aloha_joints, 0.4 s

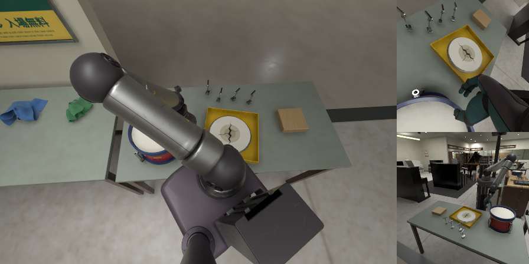R joints -30 60 -39 118 54 27 73, 403 -51 219, 20 35 -91, -46 -79 -40, 36, tips 15 21 125, 24 72 126, 6 72 125, -10 40 66, -21 40 59. Torso joints 875. Base. Head -33 63. Camera -5 121 1020, 37 -24 -89, -54 -84 0
[-0.522, 1.041, -0.672, 2.067, 0.943, 0.476, 1.279, 0.37, 0.015, 0.021, 0.125, 0.024, 0.072, 0.126, 0.006, 0.072, 0.125, -0.010, 0.040, 0.066, -0.021, 0.040, 0.059, 0.875, 0.000, 0.000, 0.000, -0.572, 1.107]

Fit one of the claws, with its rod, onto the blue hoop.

[-0.525, 1.027, -0.686, 2.076, 0.933, 0.485, 1.278, 0.37, 0.015, 0.021, 0.125, 0.024, 0.073, 0.125, 0.007, 0.072, 0.126, -0.010, 0.040, 0.066, -0.021, 0.039, 0.059, 0.875, 0.000, 0.000, 0.000, -0.572, 1.107]
